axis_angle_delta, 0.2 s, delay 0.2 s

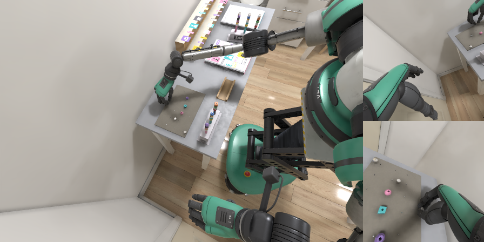R 635 -62 826, 0 1 -100, 57 82 1, 3, tips 16 38 124, 24 55 125, 7 57 126, -10 40 61, -21 40 56. L 356 347 1016, 0 0 -100, -100 0 0, 96, tips 15 12 123, 21 -106 124, 4 -106 125, -13 -107 122, -28 -104 102. Base. Camera 405 320 1537, 17 -36 -92, -97 -22 -10

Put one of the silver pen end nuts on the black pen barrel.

right position: -1.6 0.2 3.1; rotation: -0.01 -0.01 1.00 10.3; gripper: 0.0; thumb: 0.0 0.8 -0.2; index: -0.1 -0.4 -0.1; middle: -0.1 -0.6 -0.3; ring: 0.0 0.0 -0.3; little: 0.0 0.1 -0.2
left position: 0.0 0.0 0.0
base: 0.0 0.0 0.0
